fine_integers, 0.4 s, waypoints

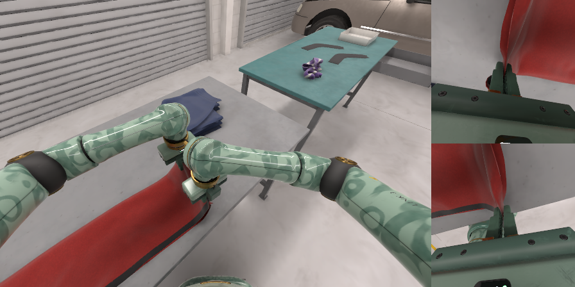R 353 31 899, 2 5 -100, 61 -79 -3, 5. L 466 114 898, -1 2 -100, -60 80 2, 4. Base. Head 0 49. Camera 139 0 1387, 66 0 -75, 0 -100 0
35281,3069,89902,-29318,-10042,-574,514,46572,11407,89804,9959,-29729,-363,362,0,0,0,-17,8504

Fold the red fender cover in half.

34200,5351,94461,-29536,-10213,-959,664,45420,13796,94333,10089,-29720,26,0,-4,3,0,-46,8500
